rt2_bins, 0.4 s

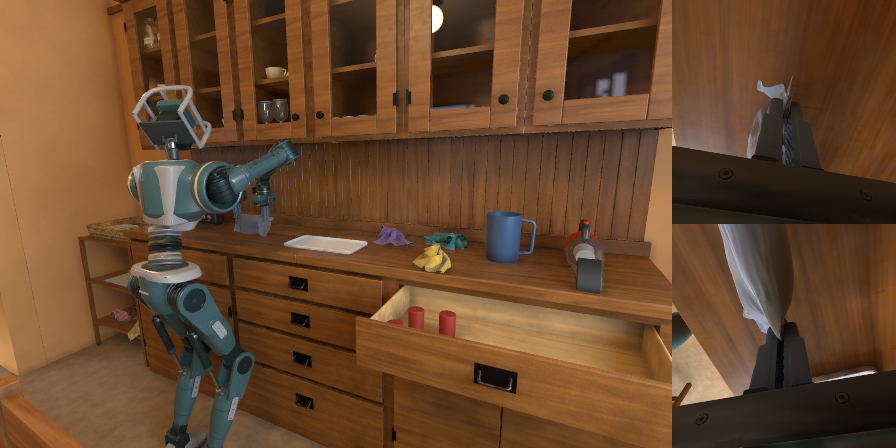R 451 -24 288, 0 0 -100, 100 1 0, 3. L 452 176 289, 0 0 -100, 100 1 0, 5. Base. Camera -772 -1281 599, 81 56 -20, 56 -83 -3

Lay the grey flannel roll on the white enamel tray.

0 128 128 128 128 128 128 252 128 128 128 128 128 128 246 129 123 128
